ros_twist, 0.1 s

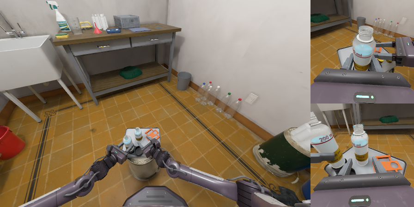R 474 84 467, 70 60 -39, 65 -76 0, 61. L 436 174 497, 81 -45 -39, -49 -87 0, 49. Base. Camera 135 1 1149, 72 0 -69, 0 -100 0

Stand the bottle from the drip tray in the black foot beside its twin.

right_twist: {linear: {x: 0.000, y: 0.000, z: 0.000}, angular: {x: 0.00, y: 0.00, z: 0.00}}
right_gripper: {position: 0.061}
left_twist: {linear: {x: 0.008, y: -0.004, z: -0.035}, angular: {x: 0.00, y: 0.00, z: 0.00}}
left_gripper: {position: 0.046}
cmd_vel: {linear: {x: 0.000, y: 0.000}, angular: {z: 0.00}}
